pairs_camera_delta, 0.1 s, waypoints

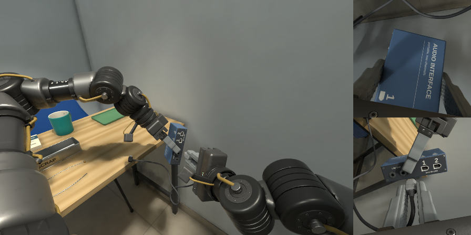R 41 116 462, -36 -15 92, 17 -98 -10, 15. L -16 97 566, 61 70 37, -34 -19 92, 75. Camera 1185, 0 -88 -47

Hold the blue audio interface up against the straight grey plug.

R: position x=+1 y=+1 z=+0 grip=-15 | L: position x=+4 y=+2 z=-6 rotation rx=-1.4 ry=-1.4 rz=-1.7 grip=-10
